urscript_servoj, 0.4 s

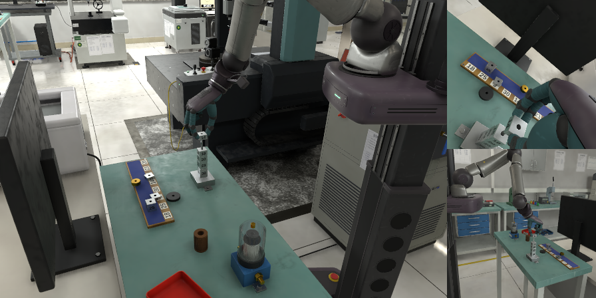R joints -18 62 -45 117 122 59 -133, 490 -62 1020, 0 1 -100, 92 39 1, 20, tips 15 29 124, 24 64 125, 6 64 125, -10 43 56, -22 42 51. Torso joints 919. Base. Camera 455 854 1455, -3 -88 -47, -100 3 1
servoj([-0.3222, 1.0906, -0.7838, 2.0373, 2.1207, 1.0362, -2.3280])
rq_move(202)
set_thumb([0.015, 0.029, 0.124])
set_index([0.024, 0.064, 0.125])
set_middle([0.006, 0.064, 0.125])
set_ring([-0.010, 0.043, 0.056])
set_little([-0.022, 0.042, 0.051])
set_torso([0.919])
set_base([0.000, 0.000, 0.0000])

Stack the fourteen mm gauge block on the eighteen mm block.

servoj([-0.3247, 1.1271, -0.7606, 2.0686, 2.2495, 1.0743, -2.4436])
rq_move(242)
set_thumb([0.017, 0.049, 0.118])
set_index([0.022, 0.054, 0.122])
set_middle([0.006, 0.054, 0.121])
set_ring([-0.011, 0.043, 0.056])
